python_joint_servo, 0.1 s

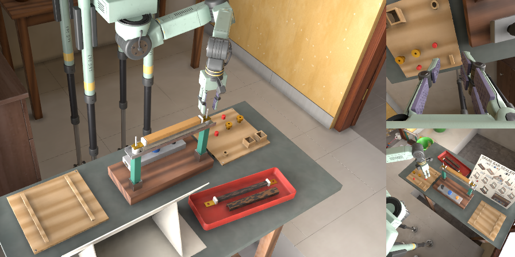R joints -86 104 75 126 69 94 -29, 572 127 158, 0 0 -100, -22 -97 0, 38. Torso joints 619. Base. Camera 1525 -690 1166, -58 46 -67, 55 83 10
arm.servo_j([-1.503, 1.820, 1.301, 2.191, 1.209, 1.635, -0.508])
arm.gripper.move(0.038)
torso.move(0.619)
base.move(0.000, 0.000, 0.000)

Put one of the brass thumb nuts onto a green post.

arm.servo_j([-1.588, 1.781, 1.391, 2.170, 1.295, 1.596, -0.553])
